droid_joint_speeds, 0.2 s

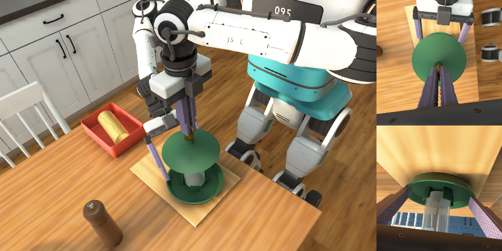R joints 79 41 -101 94 -69 32 -43, 506 -25 798, 15 70 -69, -98 20 -1, 128. L joints 106 8 -91 67 104 -97 -28, 513 14 992, 0 0 -100, -100 -4 0, 6. Torso joints 298. Base. Camera 787 379 1450, -43 -57 -70, -74 67 -9

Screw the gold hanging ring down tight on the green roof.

[0.00, 0.00, 0.00, 0.00, 0.00, 0.00, 0.00, 0.00, -0.11, 0.01, 0.19, 0.02, -0.16, -0.12, -1.99, 1.00, 0.000, 0.000, 0.000, 0.00]
